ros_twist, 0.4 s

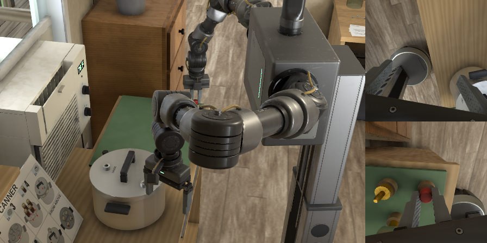R 239 -678 47, 0 0 -100, -100 -7 0, 20. L 400 315 369, 0 0 -100, 77 -64 0, 110. Base. Camera 441 1367 1334, -6 -82 -56, -100 6 2

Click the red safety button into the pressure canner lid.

right_twist: {linear: {x: 0.042, y: -0.013, z: 0.202}, angular: {x: -0.07, y: -0.12, z: 0.04}}
right_gripper: {position: 0.000}
left_twist: {linear: {x: 0.000, y: 0.000, z: 0.000}, angular: {x: 0.00, y: 0.00, z: 0.00}}
left_gripper: {position: 0.110}
cmd_vel: {linear: {x: 0.000, y: 0.000}, angular: {z: 0.000}}
